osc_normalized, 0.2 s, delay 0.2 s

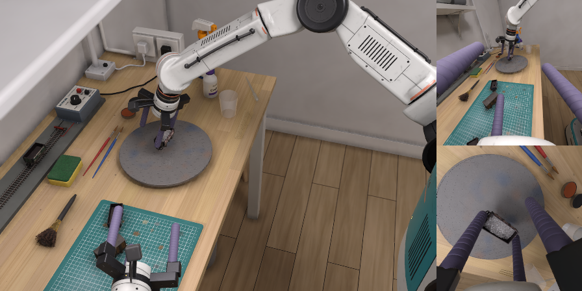R 806 -310 891, 33 -3 -94, 94 -8 33, 79. L 636 116 1045, 30 -95 -7, -95 -31 7, 116. Camera 325 555 1767, 23 -68 -69, -95 -30 -2

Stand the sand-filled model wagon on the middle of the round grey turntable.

[0.006, 0.007, -0.001, 0.000, 0.000, 0.000, -0.29, 0.000, 0.000, 0.000, 0.000, 0.000, 0.000, -1.00]
